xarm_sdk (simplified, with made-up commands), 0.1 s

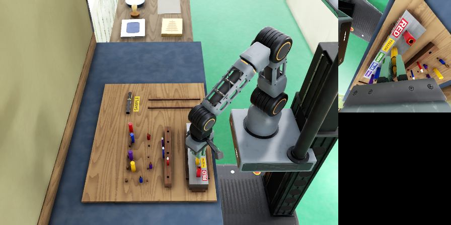R 364 235 123, 1 0 -100, 70 72 1, 11. Base. Camera 466 934 1088, 0 -68 -73, -100 0 -1
arm.set_servo_cartesian([364.0, 235.5, 123.2, 179.7, 0.3, 135.7])
arm.set_gripper_position(102)
base.move(0.0, 0.0, 0.0)

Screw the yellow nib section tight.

arm.set_servo_cartesian([363.8, 235.5, 123.2, 179.7, 0.3, 106.7])
arm.set_gripper_position(79)
